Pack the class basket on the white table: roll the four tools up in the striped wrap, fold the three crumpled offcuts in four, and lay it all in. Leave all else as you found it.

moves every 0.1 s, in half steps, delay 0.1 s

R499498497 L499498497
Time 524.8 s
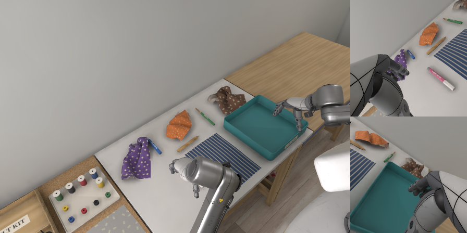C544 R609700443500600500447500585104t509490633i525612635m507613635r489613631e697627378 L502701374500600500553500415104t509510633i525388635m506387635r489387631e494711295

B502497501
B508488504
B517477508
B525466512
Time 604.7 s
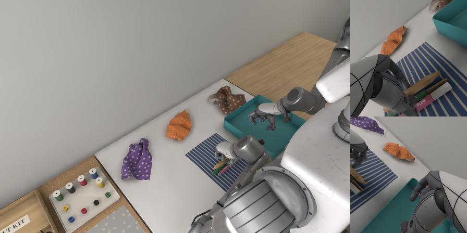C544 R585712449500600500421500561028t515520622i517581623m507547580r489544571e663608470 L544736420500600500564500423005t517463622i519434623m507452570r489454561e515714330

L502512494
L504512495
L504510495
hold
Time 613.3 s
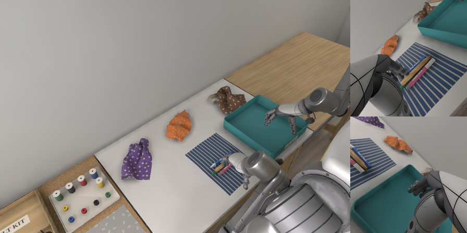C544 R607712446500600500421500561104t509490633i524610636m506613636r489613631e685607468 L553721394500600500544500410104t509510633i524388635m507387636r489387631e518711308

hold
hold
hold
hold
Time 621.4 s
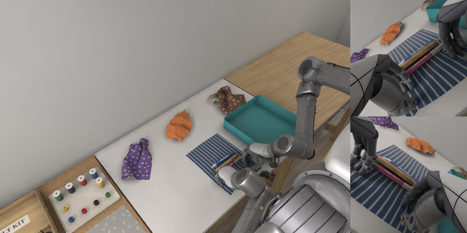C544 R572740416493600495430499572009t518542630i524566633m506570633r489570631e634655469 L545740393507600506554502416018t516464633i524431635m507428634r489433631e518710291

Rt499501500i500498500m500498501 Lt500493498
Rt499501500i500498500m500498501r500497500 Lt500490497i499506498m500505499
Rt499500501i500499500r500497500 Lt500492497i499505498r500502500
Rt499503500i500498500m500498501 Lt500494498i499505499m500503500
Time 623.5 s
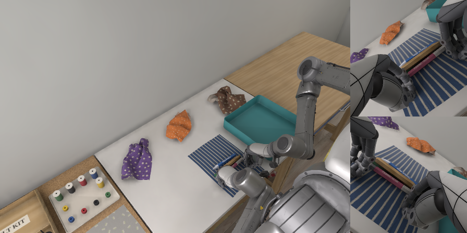C544 R572740416493600495430499572000t519549631i524559634m506558633r489558631e634655469 L545740393507600506554501416000t519451631i524440634m507441633r489441631e518710291

Rt500506498 Lt500493497
Rt499504499i499495499m500500501r500499500 Lt500493497r500501500
Rt500506498 Lt500493497
Rt500507497i499494498m500499500 Lt500493497
Rt500508497i499493498m500498500r500499500 Lt500493497
Rt500508497 Lt500493497
Rt500508497 Lt500493497
Rt500509497i499493497r500499500 Lt500493497
Rt500509497 Lt500493497
Rt500509497m500498500 Lt500493497
Rt500509496r500499500 Lt500493497
Rt500509496i499492497 Lt500493497
Rt500509496 Lt500493497
Rt500509496 Lt500493497
Rt500509496 Lt500493497
Rt500509496 Lt500493497
Rt500509497 Lt500493497
Rt500509497 Lt500493497
Rt500509496 Lt500493497
Rt500509496 Lt500493497
Rt500509496 Lt500493497
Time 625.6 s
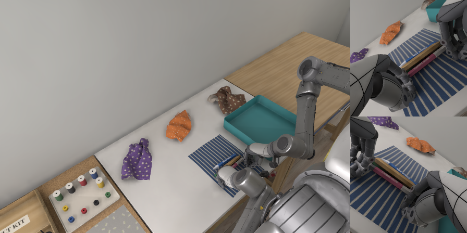C544 R572740416493600495430499572000t518549632i525558635m507557633r489555631e634655469 L545740393507600506554501416000t519451631i524440634m507441633r489442631e518710291

Rt500509496 Lt500493497
Rt500509496 Lt500493497
Rt500509496 Lt500493497
Rt500509496 Lt500493497
Rt500509496 Lt500493497
Rt500509496 Lt500493497
Rt500509496 Lt500493497
Rt500509497 Lt500493497
Rt500509497 Lt500493497
Rt500509496 Lt500493497
Rt500510496 Lt500493497
Rt500509496 Lt500493497
Rt500509496 Lt500493497
Rt500509496 Lt500493497
Rt500509496 Lt500493497
Rt500509496 Lt500493497
Rt500509496 Lt500493497
Rt500509496 Lt500493497
Rt500509496 Lt500493497
Rt500509497 Lt500493497
Rt500509497 Lt500493497
Rt500509496 Lt500493497
Rt500510496 Lt500493497
Rt500509496 Lt500493497
Rt500509496 Lt500493497
Rt500509496 Lt500493497
Rt500509496 Lt500493497
Rt500509496 Lt500493497
Rt500509496 Lt500493497
Rt500509496 Lt500493497
Rt500509496 Lt500493497
Rt500509497 Lt500493497
Rt500509497 Lt500493497
Rt500509496 Lt500493497
Rt500509496 Lt500493497
Rt500509496 Lt500493497
Rt500509496 Lt500493497
Rt500509496 Lt500493497
Rt500509496 Lt500493497
Rt500509496 Lt500493497
Rt500509496 Lt500493497
Rt500509497 Lt500493497
Rt500509497 Lt500493497
Rt500509496 Lt500493497
Rt500509496 Lt500493497
Rt500509496 Lt500493497
Rt500509496 Lt500493497
Rt500509496 Lt500493497
Rt500509496 Lt500493497
Rt500509496 Lt500493497
Rt500509496 Lt500493497
Rt500509496 Lt500493497
Rt500509497 Lt500493497
Rt500509497 Lt500493497
Rt500509497 Lt500493497
Rt500509496 Lt500493497
Rt500509496 Lt500493497
Rt500509496 Lt500493497
Rt500509496 Lt500493497
Rt500509496 Lt500493497
Rt500509496 Lt500493497
Rt500509496 Lt500493497
Rt500509496 Lt500493497
Rt500509496 Lt500493497
R504502498t500509496 L501500498t500493497
R504498498t500509496 L501496498t500493497
R502494497t500506498i498495498m499500500r500502501 L502492497t499496499i499504499m500498501r500498500
R502490497t498493501i500505500m500510501r500511501 L502488497t498508501i500495500m500491501r500490501
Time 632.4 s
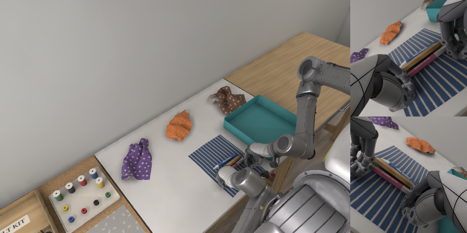C544 R572739416493600495430499572000t518549632i525559635m506557634r489556632e635655469 L545739393507600506554501416000t518451632i524440634m507440634r489441631e518710291

R504488495502500501500t496478502i500515500m500515501r500519501 L504488495502500501500t496522503i501484502m500484502r500485500
R504492495t495474502m500520501r500522500 L505492494t496526502i501483501m500484501r500482500
R505496494502500501500i500516501m500515501r500514499 L505498494502500501500i501485501m500488501
R506498492503500502500r500508499 L505500494503500502500i500493500r500492500
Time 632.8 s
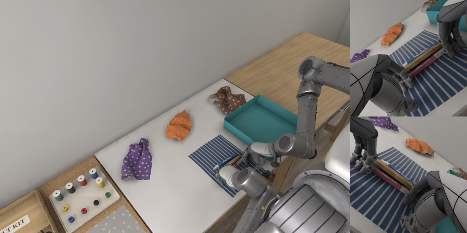C544 R572738415493600495430498572034t514525634i525574635m506576635r489577632e635655469 L545738392506600506554502416035t514475634i525423635m507423635r489423632e518711291

R505500491 L505500494r500496500
R505500491503500502500 L505498494502500501500
R505500494 L505498494502500501500
R505500494502500501500 L505500494503500502500
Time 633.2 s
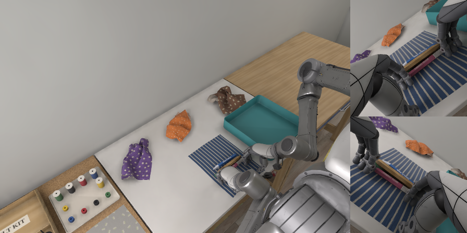C544 R573738414491600497430496572041t514522634i525579635m506579635r489580631e635657468 L546738391505600508554505416041t514478634i525420635m507421635r489420632e519711289

R506498492503500502500e496502499 L505500494503500502500
R506498492 L505500494
R505500494502500501500 L505498494503500502500
R503500492502500501500e511516496 L505500494
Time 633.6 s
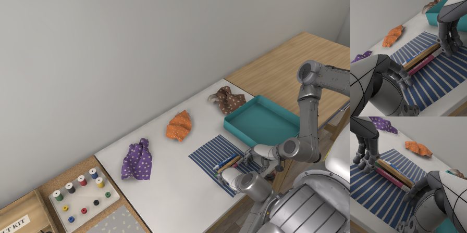C544 R574738413490599499430494572041t514522634i525579635m506579635r489580631e634658467 L547738390503599510553507416041t514478634i525420635m507421635r489420632e520711288

R503502492503500502500e518524494 L505502494502500501500
R504506495e521522493 L504504495
R502510497e517516495 L501508498
R502510497 L500512497
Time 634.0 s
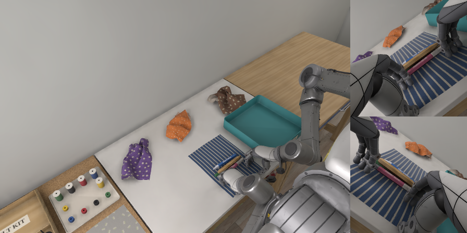C544 R575739412489599500430492571040t514523634i525579635m506579635r489580631e638663466 L548739390503599511553508416041t514478634i525420635m507421635r489420632e521711286

R501512498 L500512497
R500514500t500498501 L500512497
R500514500 L500512500t500501501
Rt499497501 L499512502502500501500t500502501
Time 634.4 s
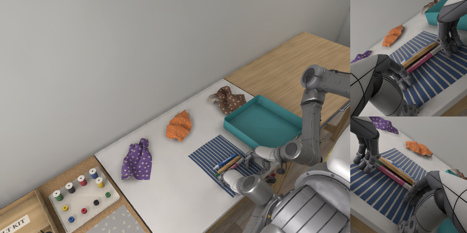C544 R575739412489599499430493571039t514524634i525579635m506579635r489580631e639663466 L548739390503599510553507416040t514477633i525420635m507421635r489420632e520710286

Rt499496501 Lt499503502
hold
Rt499495501
R500514500500500500500 L500514500500500500500
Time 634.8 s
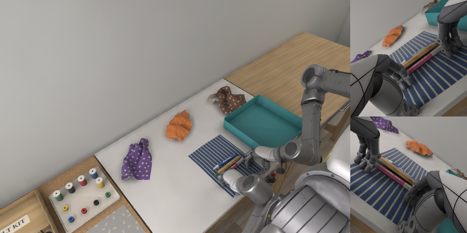C544 R575739412490599499430493571039t514524634i525579635m506579635r489580631e638663466 L548739390503599510553507416041t514477634i525420635m507421635r489420632e520711287

R499512502497500498500 L498512499495500496500
R499510502495500496500t499494501 L500512500494500498500
R500510500 Lt499504500
Rt499495501
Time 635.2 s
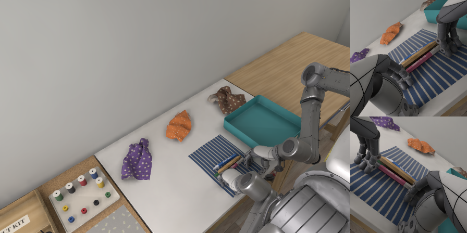C544 R574739412492600496430498571041t514522634i525579635m506579635r489580631e639661467 L548739390506600506553502415041t514478634i525420635m507421635r489420632e520711288

hold
hold
Rt500498500r500498500 Lt500498500i500502500m500501500r500504500
Rt500507499i500495499m500498500r500494500 L500510497t501490498i499506499m500503499r500507500
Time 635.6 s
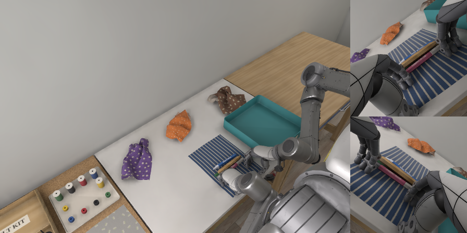C544 R575739412492600496430497571040t514523634i525579635m506579635r489579631e639661467 L548739390505600507553503416040t514478634i525421635m507421635r489421632e520711288

Rt501516497i499490498m500495499r500494500 Lt501482496i499510498m500506498
Rt502523494i499487497m500493498 Lt501481496i499510498
R500508500t502528491i499485496m500491498r500497500 Lt502477493i499512497m500507498r500502500
Rt501516495i499490498m500493499r500496500 Lt500486496m499506500r500503500
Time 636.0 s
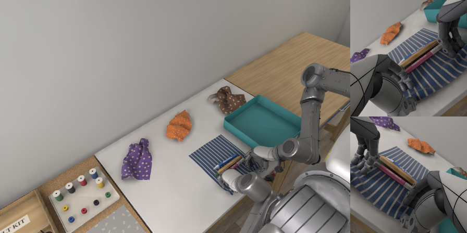C544 R574740412492600497430497571009t518544629i524566632m506573633r489574631e639662467 L547740390505600507553504416013t517458630i524433633m507426633r489427631e520711288

Rt498502501i500498501m500496501r500495500 Lt499497500i500503500r500503500
Rt497493504r500495500 Lt497507504i501498502m500502502r500504500
Rt497492504i501502501m500499502r500495500 Lt497509504i501497502r500505500
Rt498493503m500500502r500497500 L501504498t498507503i501497501r500503500
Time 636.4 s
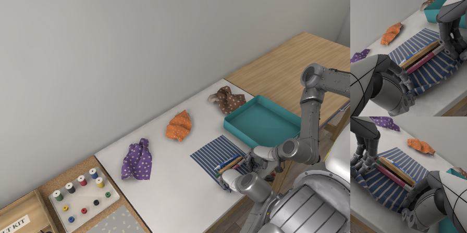C544 R574740412491600497430496571007t518543631i524564633m506569633r489568631e639662467 L547740390504600508553504416010t517458631i524434634m506431633r489431631e520711288

Rt498491502i501505501m500502502r500502500 L501504498t498508502i500496501m500498502r500498500
R503506500t498488503i500508502m500505502r500507500 Lt498511502i500494501m500496502r500494500
Rt498487503i500508502r500507500 Lt498512502i500494501m500495502r500493500
Rt498487502i500505501m500506502r500505500 Lt498512502m500494502
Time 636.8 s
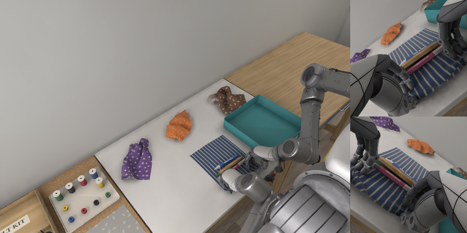C544 R574740412491600497430496571019t516536633i525572636m506571634r489573631e639662467 L547740390505600508554504416020t516465633i524428635m506430634r489427631e520711288

R501506498t498486502m500506502 Lt498512502m500494502
Rt498486502 Lt498512502m500494502
Rt498488502m500505502 Lt498512502
Rt499498501i500498500m500501501r500497500 Lt499504501m500498501r500503500
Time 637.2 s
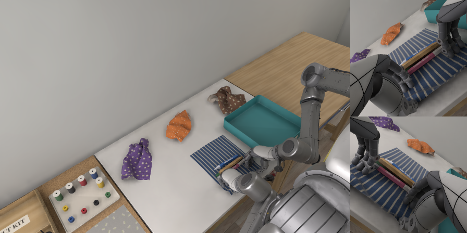C544 R574739412491600496430497571028t515529634i525573635m506574635r489574631e639661467 L547739390505600507554504416027t515470633i524427635m506427635r489425631e520711288

R503508500t500508499i500494499m500498500r500494500 L500508497t500494499i500504499m500502500r500506500
Rt501517496i499490498m500495499 Lt501485497i499509498m500505499
Rt502521494i499489497m500494498r500496500 Lt502476493i499513497m500507498
R501508498t500512496i499494498r500497500 Lt501481494m500506498r500502500
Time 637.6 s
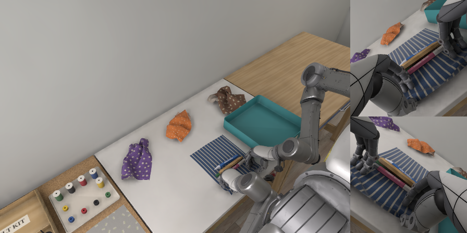C544 R574740412492600497430496571007t518543631i524564634m506569633r489568631e639661467 L547740390505600508553504416008t518457631i524435633m506430634r489431631e520711288

Rt499500501i500499500m500498501r500497500 Lt499494498i500504499m500504500r500503500
Rt498493503i500503501m500500502 L502504497t498503501i500500501r500504500
Rt498492503r500498500 Lt498506503i500498501m500500502
Rt498494502i501502501r500498500 Lt498508503
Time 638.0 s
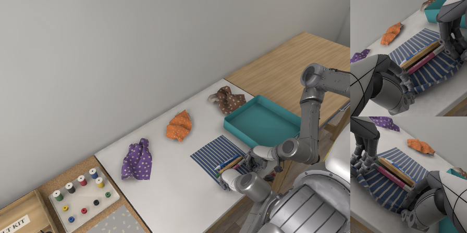C544 R574740412491600497430496571008t517542632i524565634m506568634r489565631e639662467 L547740390504600508553504416005t518456631i524436634m506434633r489435631e520711288

Rt499495501i501502501r500498500 Lt498507503i501497501r500502500
Rt499495502
Rt499495502 Lt499505502
Rt499496501 Lt499503501m500500501r500501500
Rt500503499i499496499m500499500 Lt500497499i499504499m500502501
Rt500510497i499492498m500496500r500499500 Lt500489496i499508498m500504500
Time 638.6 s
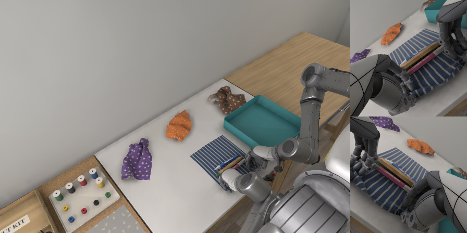C544 R574740412491600497430496571010t517540632i525566635m506567634r489564631e639661467 L547740390505600508553504416008t517459632i525434635m506434634r489437631e520711288

Rt501514495i499490497m500495499 Lt501486495i499509497m500505499
Rt500512496 Lt500488496i499507498r500501500
Rt500509496i499494498m500497500r500499500 Lt500490497m500503500r500502500
Rt500509496r500499500 Lt500491496i499507498m500503500
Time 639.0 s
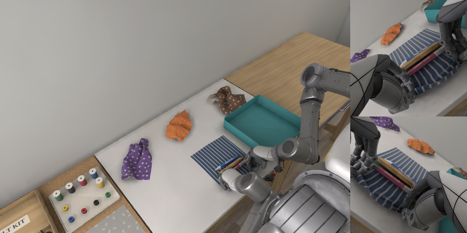C544 R574740412491600497430496571000t518547631i524561634m506563633r489563631e639662467 L547740390505600508553504416000t518452631i524438634m507438633r489438631e520711288

Rt500509497i499493498r500498500 Lt500490496i499508497m500503500r500502500
Rt500509497 Lt500490496i499509497m500503500r500502500
Rt500510496m500498500 Lt500490496
Rt500510496i499492497m500497500r500499500 Lt500489496m500503500
Rt500510496 Lt500489496
Rt500510496i499491497 Lt500489496i499509497
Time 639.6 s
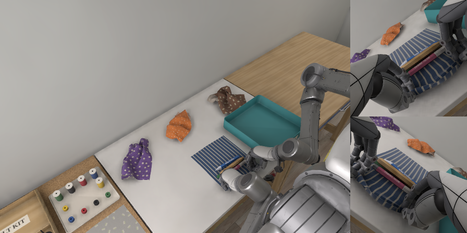C544 R574740412491600497430496571000t518548631i524561634m507561633r489560631e639662467 L547740390505600508553504416000t518452631i524438634m507439633r489441631e520711288

R503502500t500511496r500499501 L502502497t500489496i499510497m499503500r500501500
R503498500498502499500t500511496 L501500498498500499500t500489495e491498505
R500494500t500511496m500498500 L500496500497500498500t500488495m499504499r500502500
R499490502497500498500t500511496i498490497m500497500r500499500 L497490500t501488495i498511496
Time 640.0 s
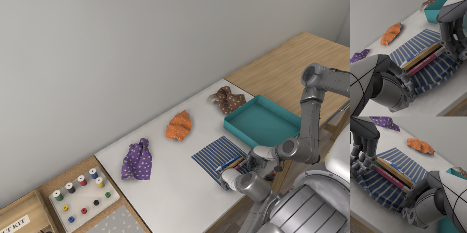C544 R574739412492600496430497572000t518549631i525561634m507560633r489559632e639661467 L547740390505600507553503415000t518452632i525439635m506441634r489442631e519711289

R499484502t500511495 L497484500498500496500t501488495
R498482503495500496500t500512495i498489496r500498500e494474511 L498482503495500496500t501487495m500503499
R495482506494500495500t501513495m499497499 L495482506494500495500t501487495
R493482509491500493500t501513495 L491482511491500493500t501487495
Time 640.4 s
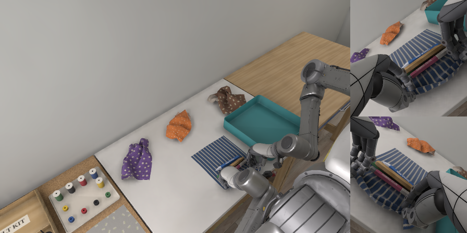C544 R574736413495600492430502572000t518548632i524561635m507559634r489557632e638657469 L546736391508600504553499416000t518452632i525439635m506441634r489443631e518711292

R491482511491500493500t501513495i499489496 L491482511489500491500t501487495m500504499r500501500
R493482509491500493500t501513495m500497499r500499500 L493482509491500493500t501487495i498512496
R494484508491500493500t501513495i498488496 L494484508492500494500t501487494
R493486505494500495500t501513495 L495488506494500495500t501486494
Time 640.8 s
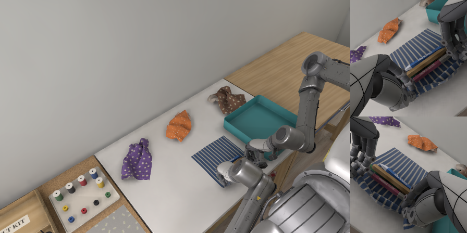C544 R572733416501599485431512571000t518549632i525561635m506559634r489556632e639650471 L544733394515599496553489416000t518452632i525439635m506442634r489444631e516710298

R496492502497500498500t501513494m500496498r500499500 L498492503t501486494i498512495m500504498r500501500
Rt501514494i498487496 L500496500t501486494
R501498498t501514494 Lt501486494
Rt501514494i498487495 Lt501486494
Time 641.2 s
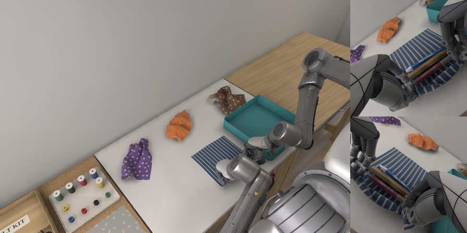C544 R572732416501599484431513571000t518548632i525560636m506558634r489555632e638648472 L544732394515599495553488416000t518452632i525439635m506442634r489445631e516710300

Rt501515494m500495499r500499500 Lt501486494
Rt501515494 Lt501486494
R500498500498500499500t501515494 L498498499498500499500t501486494
R499498502t501515493i497487495r500499500 L497498500t501486494
R495496506495500496500t501516493 L495496506495500496500t501486494
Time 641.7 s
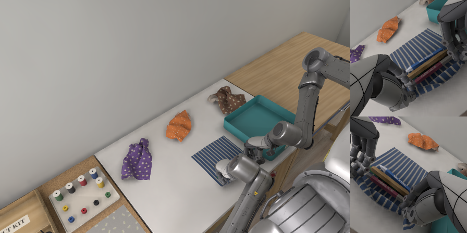C544 R571732416502599483431514571000t518548633i526560636m506558635r489554632e639647472 L544732394516599494553487416000t518452632i525439635m506442634r489445631e515710300

R493494512492500494500t501516493 L491494511492500494500t501486494
R489492517490500490500t501516493e493460509 L488490516489500491500t501486494
R488490518489500488500t501516493e490454510 L488490518487500490500t501486494
R485488519487500490500t501516493e491454508 L484490520487500490500t501486494
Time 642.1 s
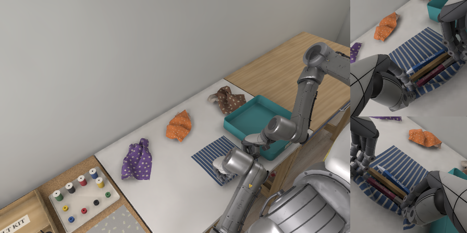C544 R570730419508597476432523570000t518548633i525559636m506558635r489554632e637640474 L542731397522597487552477418000t518452632i525439635m506442634r489445631e514709306

R485488522487500490500t501516494 L484490520487500490500t501486494
R485490522486500489500t501516493 L484490520486500489500t501486494
R485494522484500488500t501516493 L485492519484500488500t501486494
R484498520484500488500t501516493m500494498r500499500 L484496520484500488500t501486494
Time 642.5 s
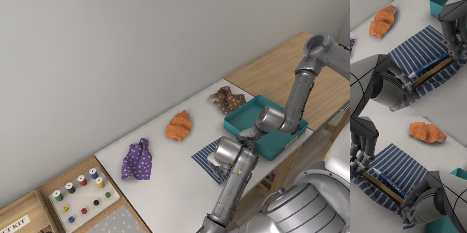C544 R567729424516593466434536566000t518549633i525560636m506558635r489554632e636632475 L539729401530593477549464421000t518452632i525439635m506442634r489445631e512707315

R484500520484500488500t501516493m500494497 L482500519484500488500t501486494e476482540
R484502520483500486500t501516493 L482502519484500488500t501486494e459472539
R484502520483500486500t501516493i497486495 L482502519484500488500t501486494e453464537
R485504519484500488500t501516493 L484504518484500488500t501486494e460466535
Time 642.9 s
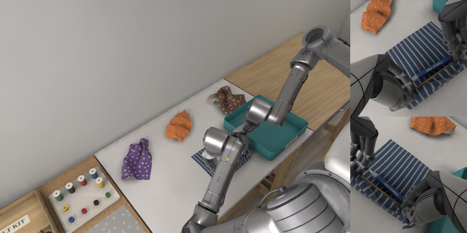C544 R563729428525585454439550561000t518549633i525560636m507558635r489553632e631625475 L535729405538586466545450426000t518452632i525439635m506442634r489445631e505702323

R488504518487500490500t501516493e467474494 L485506516486500489500t501486494e471470530
R488506518487500490500t501517493i497486494 L485506516487500490500t501486494e478476528
R488506516489500491500t501517493 L485506516489500491500t501486494e479476527
R489506514491500493500t501517493 L487506513491500493500t501486494e480478525
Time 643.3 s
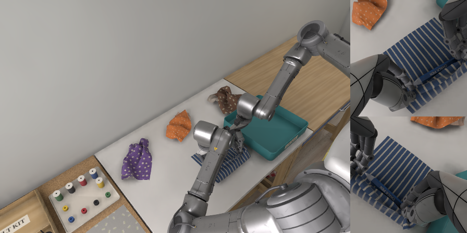C544 R560731432532578445443562555000t518549633i525559636m507558635r489553632e625620474 L532731409545578456540438432000t518452632i525439635m506442634r489445631e500697329

R490504513491500493500t501517493 L488504511491498493500t501486494e480478522
R493502509495500493500t501517493 L492502507494498495500t501486494e482480516
R496500505498500496500t501517492r500499500 L496502505497500498500t501486494e484482510
R500500500t501517492 L499500502t501486494e489486507
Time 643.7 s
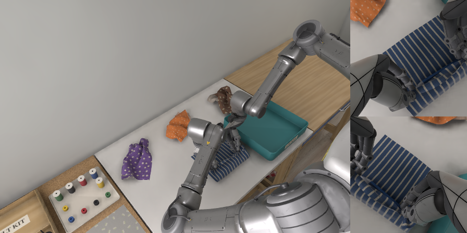C544 R559731434534574442446566552000t518549633i525560636m507558635r489553632e621620473 L530732411548574453538434435000t518452632i525439635m506442634r489445631e496693332

Rt501517492 Lt501486494
Rt501517493 Lt501486494
Rt501517493 Lt501486494
Rt501517493 Lt501486494
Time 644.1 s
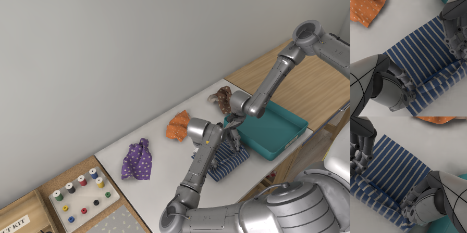C544 R559732434534574442446566552000t518549633i525560636m507558635r489552632e621620473 L530732411548574453538434435000t518452632i525439635m506442634r489445631e495692332

R500500500t501517492 L500500500t501486494
Rt501517492 Lt501486494
R498502503t501517492 L498502503t501486494
R496504505t501517493 L495504506t501486494
